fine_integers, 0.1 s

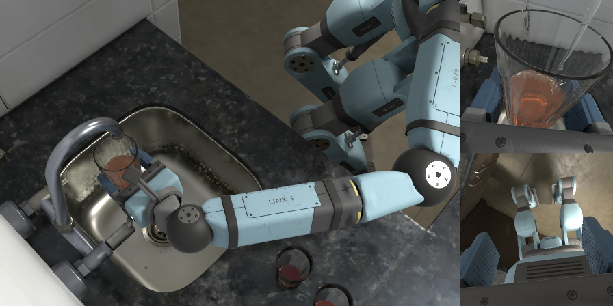R 431 4 436, 0 0 -100, 0 -100 0, 94. L 662 622 203, 69 -71 -17, -71 -70 3, 63. Camera 505 1044 974, -3 -51 -86, -100 3 2
43122,442,43586,-31387,1,-12,9400,66227,62234,20279,19227,-7738,15916,6312

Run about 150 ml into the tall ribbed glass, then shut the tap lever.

43237,724,43529,-31417,1,13,9400,66308,63266,20199,19035,-7961,15755,5299
